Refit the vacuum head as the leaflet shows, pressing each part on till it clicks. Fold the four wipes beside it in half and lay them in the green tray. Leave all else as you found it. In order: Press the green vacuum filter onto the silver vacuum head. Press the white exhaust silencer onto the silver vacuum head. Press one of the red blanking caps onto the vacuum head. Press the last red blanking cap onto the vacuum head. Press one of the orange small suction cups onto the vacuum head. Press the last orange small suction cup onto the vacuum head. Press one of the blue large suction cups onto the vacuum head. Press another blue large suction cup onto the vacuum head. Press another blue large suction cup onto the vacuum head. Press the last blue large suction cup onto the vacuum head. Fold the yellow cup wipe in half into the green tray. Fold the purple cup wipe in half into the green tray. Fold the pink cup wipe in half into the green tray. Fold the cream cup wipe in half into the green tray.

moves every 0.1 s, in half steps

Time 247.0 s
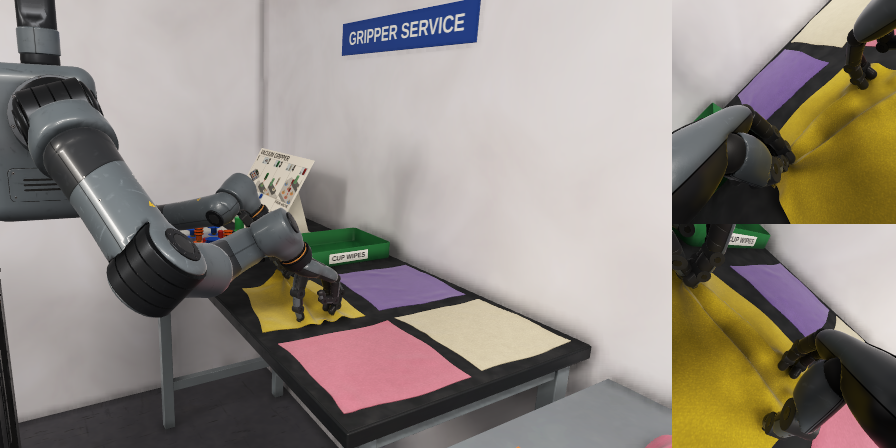C513 R494607500501600501579498561056t516510623i527583625m506583625r487540567e448550398 L473599539500600500406500467000t516446618i524444624m506438623r486457556e368573564

R500510500
R500506500
hold
hold
Rt501501501
Rt501504500i500498499m500497500
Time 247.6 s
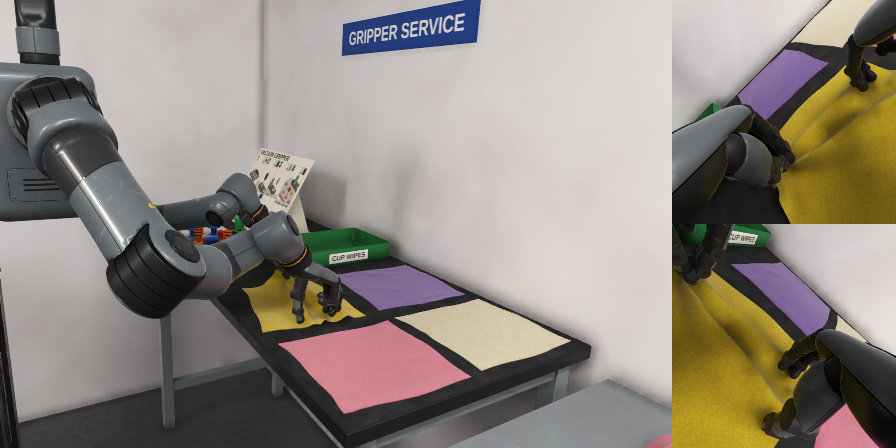C513 R494608500501600501579498561056t516510624i527583625m506583625r487540567e448550398 L473598539500600500406500467000t516446618i524444624m506438623r486457556e368573564

Rt501505500i500496499m500495500
R501508498i500496500m500495500
R500508500503500499500t501505500i500495500m500495500
Ri500495500m500495500
Ri500495500m500495500
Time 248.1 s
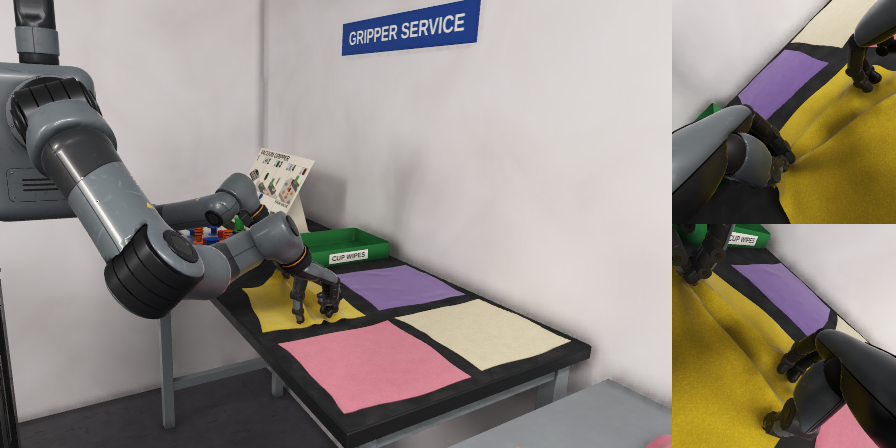C513 R494608500501600502579498561048t516511623i526576625m506575625r487540567e447550398 L473598538500600500406501467000t516446618i524444624m506438623r486457556e368573564

Rt501506500i500495500m500495500
Ri500495500m500495500
Rt501501500i500495500m500495500
Ri500495500m500495500
Ri500495500m500495500
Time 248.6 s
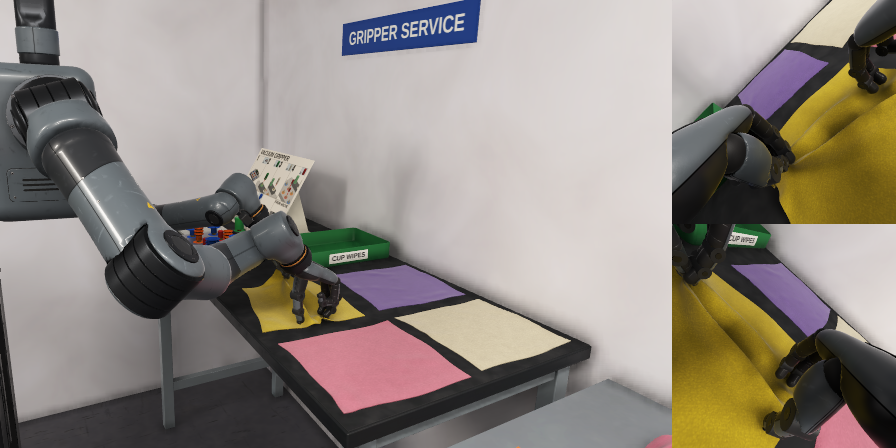C513 R494608500501600502579498561042t516510623i525568625m506569625r487540567e447550398 L473598539500600500406500467000t516446618i524444624m506438623r486457556e368573564

Ri500495500m500494500
Ri500495500m500494499
Ri500495500m500494499
R499508497i500495500m500494499
Ri500495500m500495500
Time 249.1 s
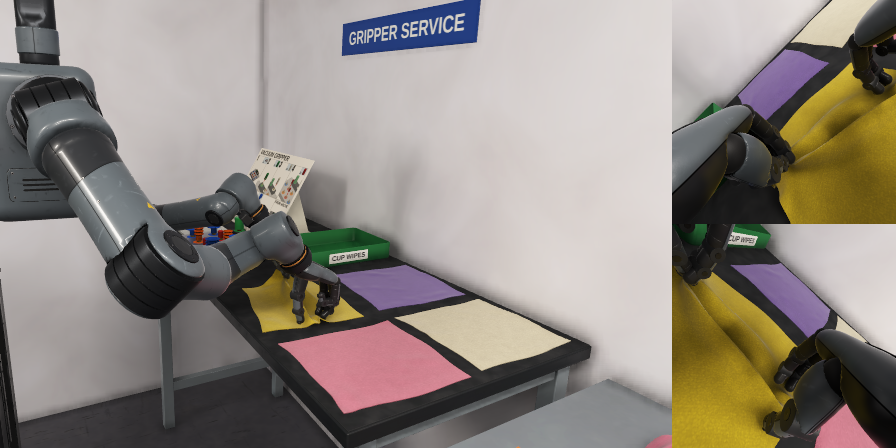C513 R494608500501600502579498561034t516510623i525561625m506561624r487540567e447550398 L473598539500600500406500467000t516446618i524444624m506438623r486457556e368573564

R501508498i500495500m500496500
Ri500495500m500496500
Ri500495500m500495500
Ri499495500m500495500
Ri499494500m500495500
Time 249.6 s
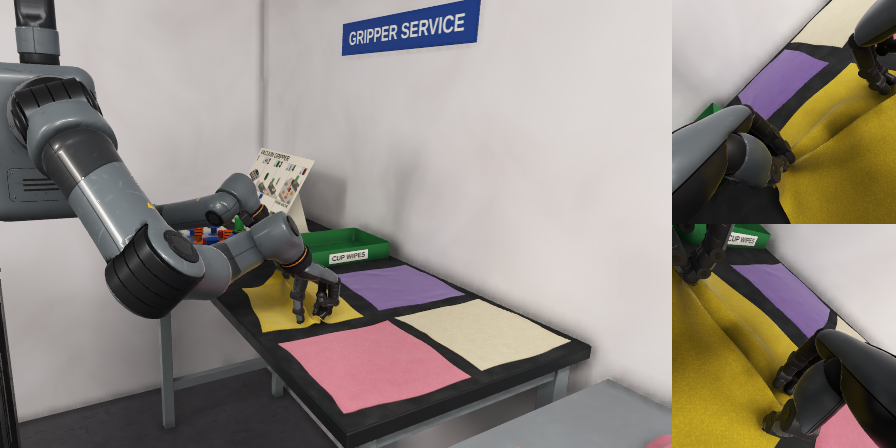C513 R494608500502600502579498561028t516510623i524554625m506556625r487540567e447550398 L473598539500600500406500467000t516446618i524444624m506438623r486457556e368573564

Ri499494499m500494499
Rt501508500i500498499m500498499
Rt502523498i499493497m500492496r500500498
Rt503536493i499488494m500488493r500500497
Rt504542489i499484493m500485492
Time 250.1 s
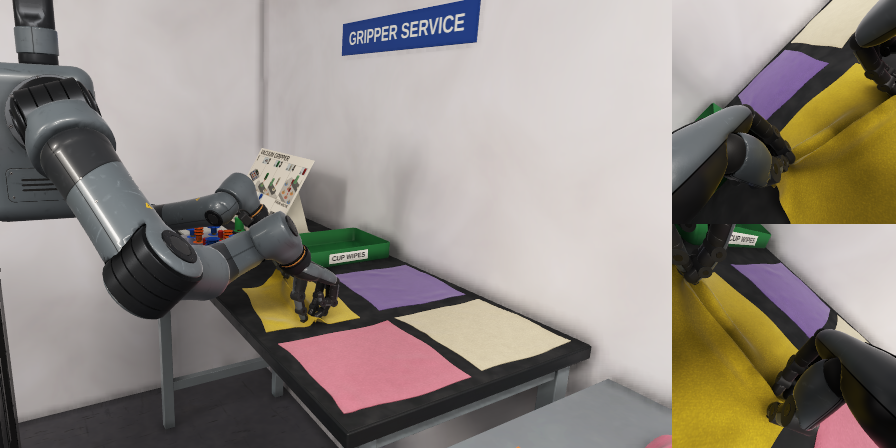C513 R494608499501600502579498561001t517527622i523543621m506546620r487540564e447550398 L473598538501600500406501467000t516446618i524444624m506438623r486457556e368573564

Rt504534489i499487494m500488494r500500497
Rt503530489i499488494m500489495r500500497
Rt503531489m500489495
R502506501t504533487m500488494r500500497
hold
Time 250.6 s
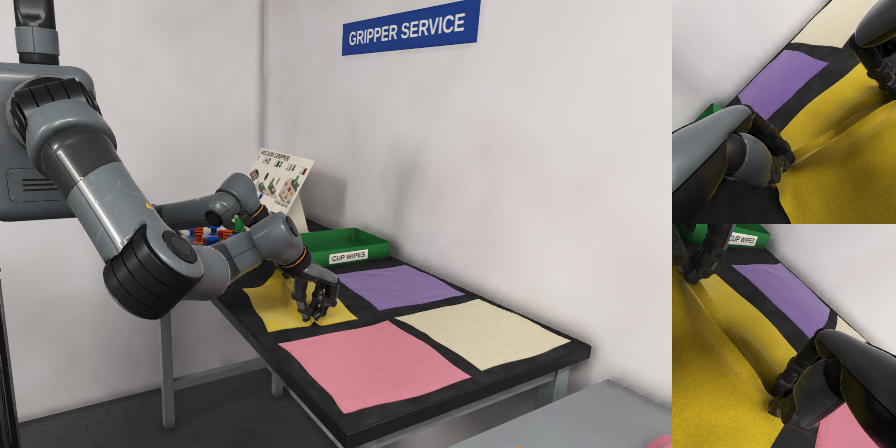C513 R494608500501600502579498561000t517527623i523543622m506543622r487540561e447551398 L473598538500600500406501467000t516446618i524444624m506438623r486457556e368573564

Rt504534487r500501497
hold
Rr500501498
Ri499487493r500501498
R502504501r500501499
R502502501r500501499
R502500501t504534486
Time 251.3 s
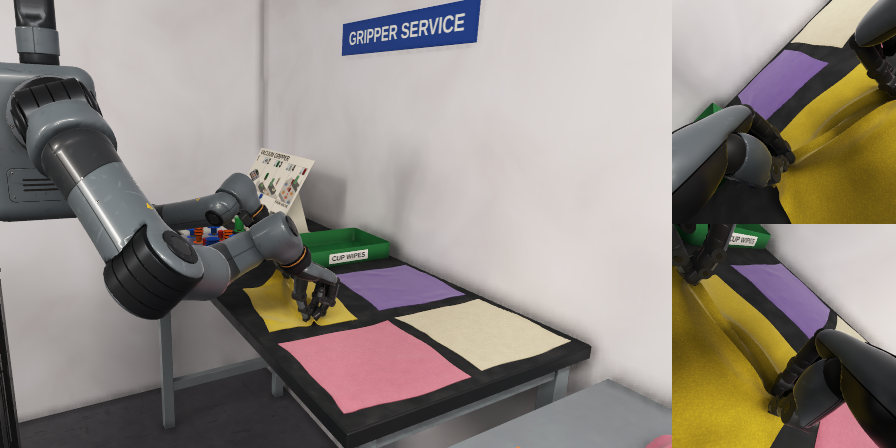C513 R494608500502600502579498561000t517527623i523543622m506542622r486542557e447550398 L473598538500600500406500467000t516446618i524444624m506438623r486457556e368573564

Rt504535486
R503498499
R501496498
R501494498
R502492501
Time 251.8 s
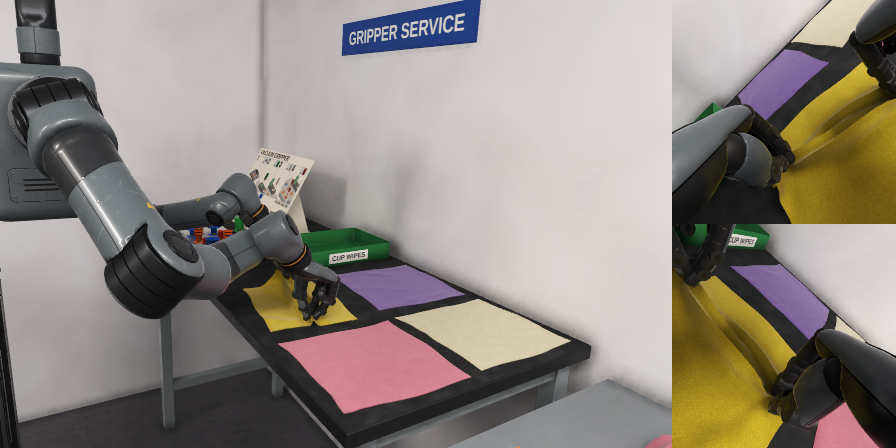C513 R494607500502600502579498561000t517528623i523544623m506542622r486543556e447550397 L473598539500600500406500467000t516446618i524444624m506438623r486457556e368573564

R502486501e509488499
R502482501 L500500500
R502480501
R501478503
R501476503
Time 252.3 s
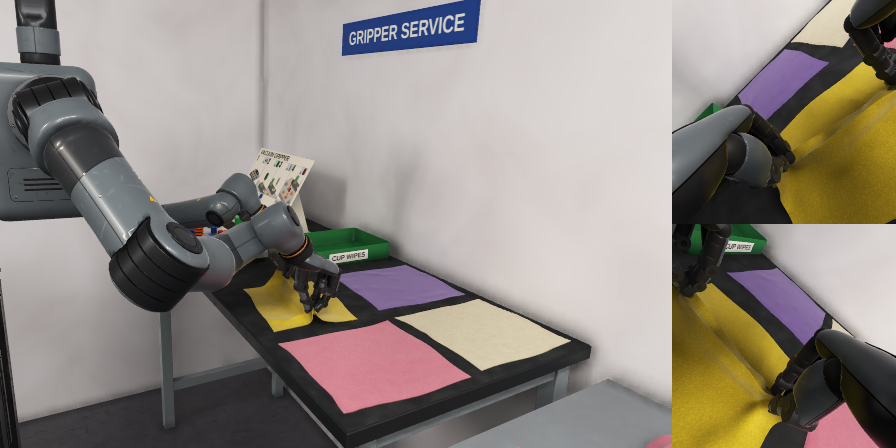C513 R495602500502600502579497561000t517528623i523544623m506542622r486543556e449548397 L473599539500600500406500467000t516446618i524444624m506438623r486457556e368573564

R502478501
R500484500
R500490500
R499496502
hold
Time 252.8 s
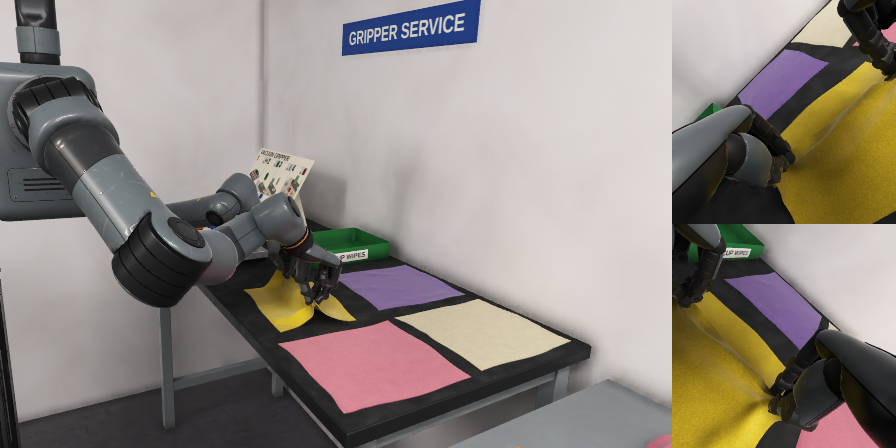C513 R495598500502600502579497561000t517528623i523544623m506542622r486543556e450546397 L473598539500600500406500467000t516446618i524444624m506438623r486457556e368573564

hold
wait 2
R500494500 L500494500
R500486500 L500486500
R502474501 L500474500
R502464501 L499466502
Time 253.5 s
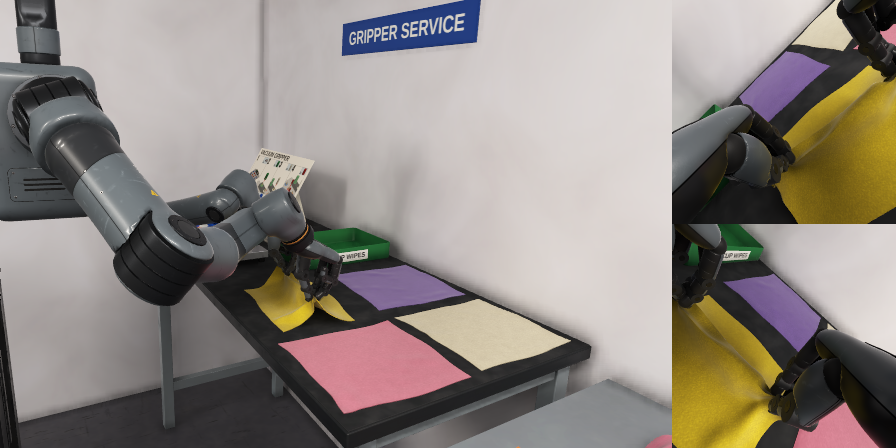C513 R495596500502600502579497561000t517528623i523544623m506542622r486543556e451545397 L473595539500600500406500467000t516446618i524444624m506438623r486457556e369573564

R502458501 L500460500
R500458500 L498456499
R500456500 L500456500
R502456501 L500456500e519492507
R504456501 L500458500e521490507
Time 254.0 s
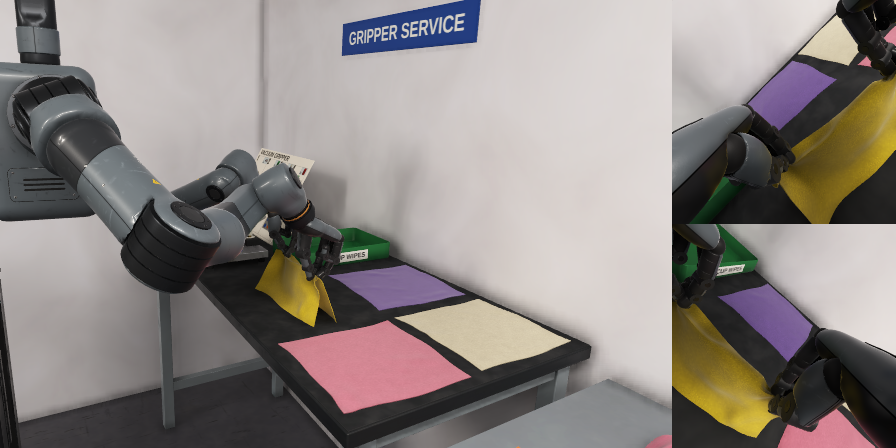C513 R496584500502600502579497561000t517528623i523544623m506542622r486543556e453541396 L473584539501600500406501467000t516446618i524444624m506438623r486457556e373571564

R502458501 L500456500
R500456500 L500456500
R500456500 L500456500
R502458501 L500458500
R502462501 L500462500
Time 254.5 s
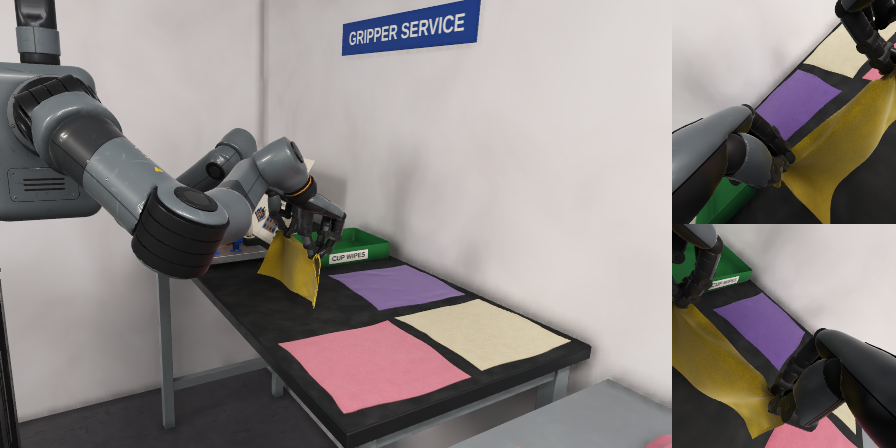C513 R496572500502600502580497560000t517528623i523544623m506542622r486543556e456537396 L473572539500600500406500467000t516446618i524444624m506438623r486457556e379569565

R502470501e510480501 L500470500
R500482500 L500482500
R500492500 L500490500
hold
hold
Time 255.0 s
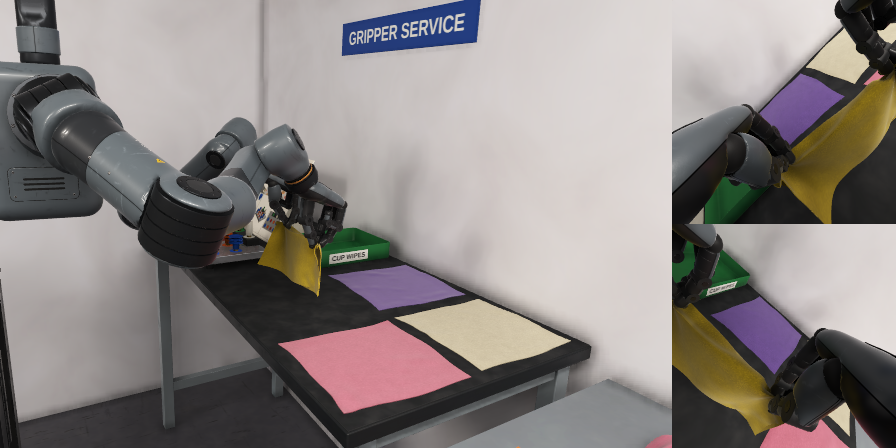C513 R496568501502600502580497561000t517528623i523544623m506542622r486543556e457534396 L473568539500600500406501467000t516446618i524444624m506438623r486457556e381568565

R500500500
hold
hold
hold
hold
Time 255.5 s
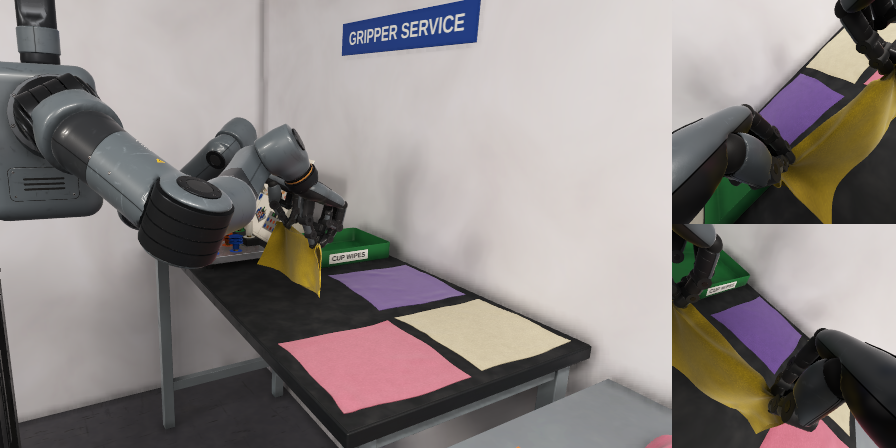C513 R496568501502600502580497561000t517528623i523544623m506542622r486543556e457534396 L473568539500600500406500467000t516446618i524444624m506438623r486457556e381568565

Le501498509
Le504480537
Le505460565
L502498501e507446577
Le508438575
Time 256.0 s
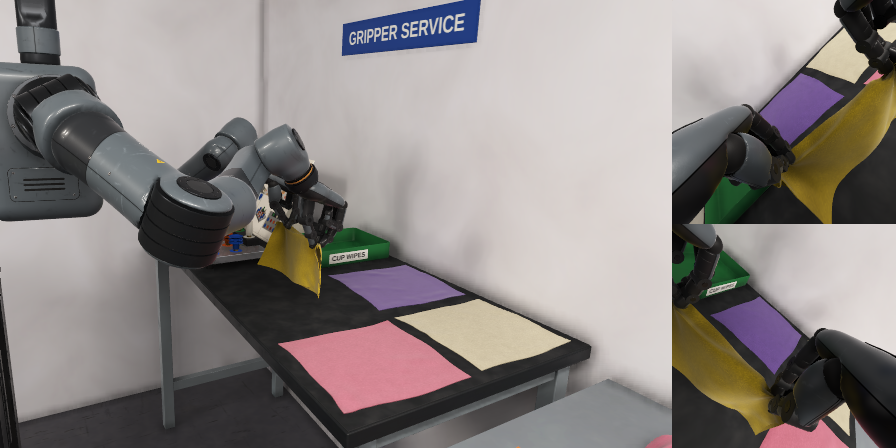C513 R496568501502600502580497561000t517528623i523544623m506542622r486543556e457534396 L473568539500600501406501467000t515446618i524444624m506438623r486457556e383561576

L500498500e510432569
L499498497498500499500e507428564
Le509422558
L500498500e510420550
Le511418542
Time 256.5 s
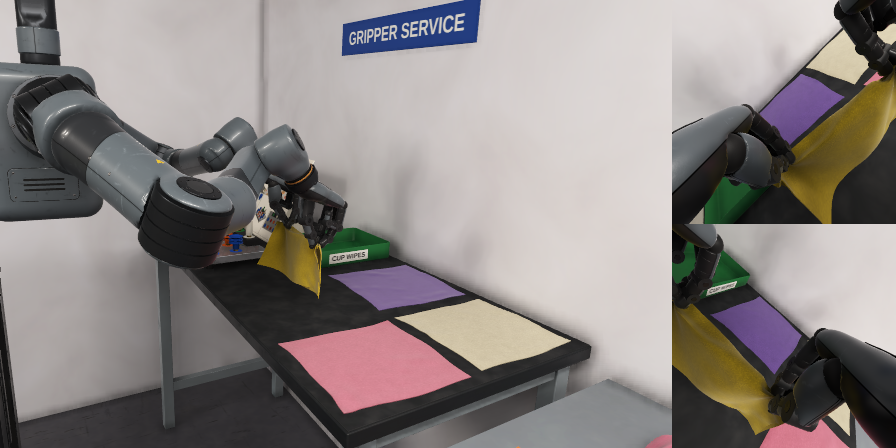C513 R496568501502600502580497560000t517528623i523544623m506542622r486543556e457534396 L473568539501600500406501466000t515446618i524444624m506438623r486457556e386541593

Le511416536
L500498500e510414531
L501498498e510414525
Le511416517
Le511414510
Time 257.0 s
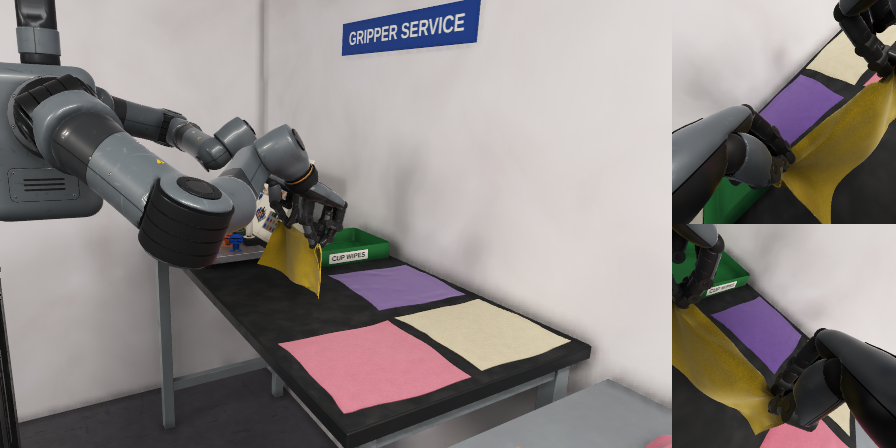C513 R496568501502600502580497560000t517528623i523544623m506542622r486543556e457534396 L473568539500600500406501466000t515446618i524444624m506438623r486457556e389518600

Le511418504
Le511422500
L501498498e513422492
Le512422489
R505500498498496499500 L500498494500498500500e512450489
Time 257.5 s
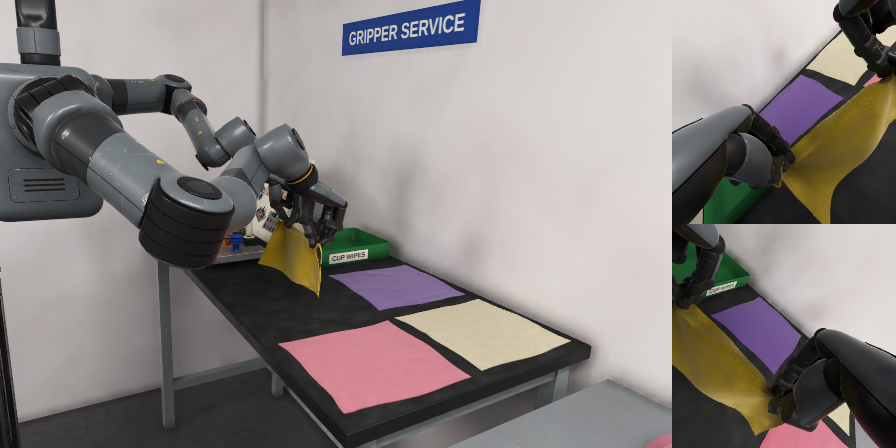C513 R497568501502600502580497561000t517528623i523544623m506542622r486543556e458534396 L473568539500600500406500466000t515446618i524444624m506438623r486457556e393496599

R513502494498492499500 L502500488498494499500e514486490
R527500488499488497500 L507502475499490497500e528504482
R540502482498482495500 L514502460498484495500e541510474
R548504477498478495500 L517504453498480495500e547514470
R550502478498478495500 L518504449498478495500e552516461
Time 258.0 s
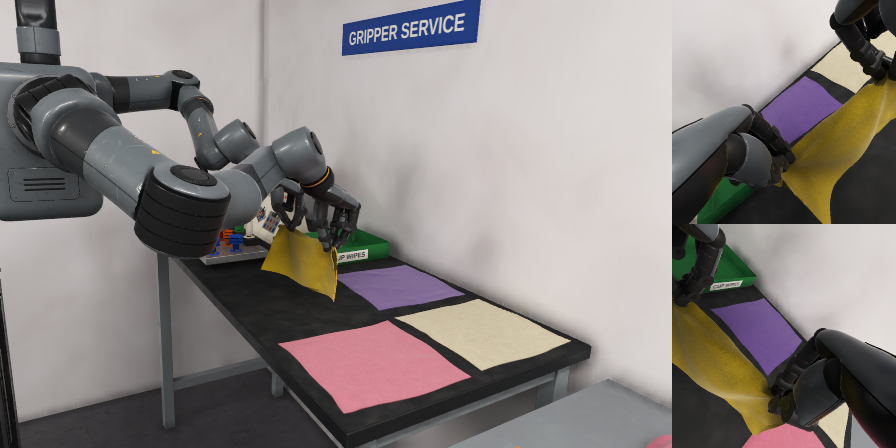C513 R505569497504600500570497571000t517528623i523544623m506542622r486543556e457530393 L476568531504600498411502455000t515446618i524444624m506438623r486457556e401496593

R550502478498478495500 L517504445498478495500e554516455
R549502481496476494500 L517502447498478495500
R546502482498476495500 L519502447498478495500
R546502482498476495500 L521504448496478494500
R546502482498476493500 L522504444496478494500
